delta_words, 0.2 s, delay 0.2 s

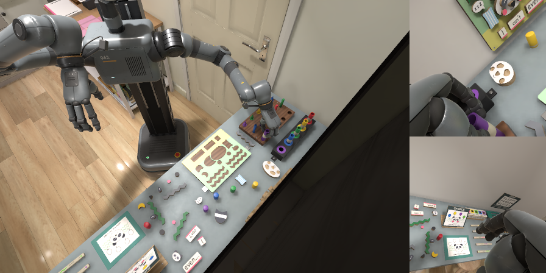R -344 506 409, 0 100 0, 8 0 -100, 96, tips 17 -13 122, 29 106 123, 6 107 125, -18 107 121. L 274 879 564, 1 100 -1, -58 1 81, 15, tips 17 -31 124, 25 -63 125, 6 -63 125, -13 -40 62. Base. Camera 967, -2 85 53, 100 3 0

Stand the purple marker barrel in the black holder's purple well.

R right 0t500500500 L right 9 up 50 near 9 tipnear 2 ccw 1 tipright 1 close 15t501496499i500502499m500502500r500500500 B500500500
